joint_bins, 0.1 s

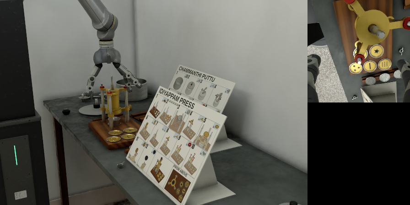R joints 86 29 -37 120 17 45 -49, -149 -407 990, 1 -1 -100, -25 -97 0, 148, tips 0 -86 178, 30 124 157, 0 86 179, -30 124 157. Torso joints 843. Base. Camera -1775 181 1437, 86 -42 -29, -45 -89 -3

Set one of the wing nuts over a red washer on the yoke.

128 128 128 128 128 128 128 255 128 128 128 128 128 128 128 128 128 128 128 128 128 128 128 128
